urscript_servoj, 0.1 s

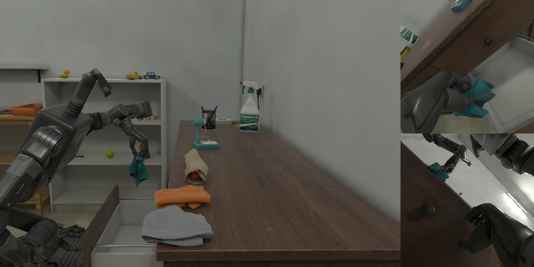R joints -3 42 -56 88 -134 -102 134, 266 -240 441, 99 -3 -14, 14 13 98, 50, tips 15 15 124, 21 79 125, 4 80 125, -13 79 122, -27 82 109. L joints 131 26 -82 133 74 -100 102, 456 32 718, -7 0 -100, -100 6 7, 0, tips 15 -42 122, 21 -56 125, 4 -56 125, -13 -52 121, -28 -53 110. Torso joints 16. Base. Camera 662 -1463 1108, 6 98 -18, 100 -6 1
servoj([-0.0579, 0.7298, -0.9809, 1.5326, -2.3472, -1.7800, 2.3471]) # right
rq_move(122) # right
set_thumb([0.015, 0.015, 0.124]) # right
set_index([0.021, 0.079, 0.125]) # right
set_middle([0.004, 0.080, 0.125]) # right
set_ring([-0.013, 0.079, 0.122]) # right
set_little([-0.027, 0.082, 0.109]) # right
servoj([2.2818, 0.4480, -1.4363, 2.3280, 1.2913, -1.7379, 1.7790]) # left
rq_move(255) # left
set_thumb([0.015, -0.042, 0.122]) # left
set_index([0.021, -0.056, 0.125]) # left
set_middle([0.004, -0.056, 0.125]) # left
set_ring([-0.013, -0.052, 0.121]) # left
set_little([-0.028, -0.053, 0.110]) # left
set_torso([0.016])
set_base([0.000, 0.000, 0.0000])

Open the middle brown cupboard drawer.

servoj([-0.0580, 0.7304, -0.9808, 1.5334, -2.3477, -1.7802, 2.3466]) # right
set_thumb([0.014, 0.014, 0.124]) # right
set_middle([0.004, 0.079, 0.125]) # right
set_ring([-0.013, 0.080, 0.122]) # right
servoj([2.2418, 0.3893, -1.4799, 2.3265, 1.2424, -1.7455, 1.8470]) # left
set_thumb([0.017, -0.056, 0.116]) # left
set_index([0.020, -0.047, 0.121]) # left
set_middle([0.004, -0.052, 0.123]) # left
set_base([0.000, 0.000, -0.0001])
